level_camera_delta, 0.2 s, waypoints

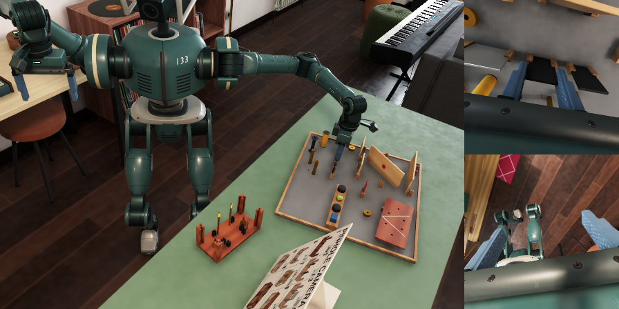R -430 582 867, 0 100 0, -100 0 -10, 110. L 455 910 1093, 0 100 0, -38 0 -92, 41. Base. Camera 976, 5 65 76, 100 -7 0

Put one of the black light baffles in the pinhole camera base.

L500484500500500500490 B500500500
